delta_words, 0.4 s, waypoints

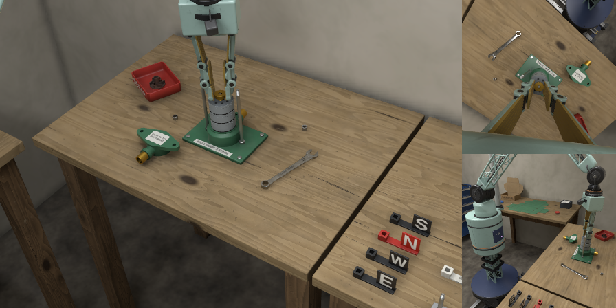R -93 843 1184, 0 100 0, -100 0 9, 26. Camera 997, -5 66 75, 100 8 0

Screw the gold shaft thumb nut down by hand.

R right 1 down 1 away 1 cw 38 close 12
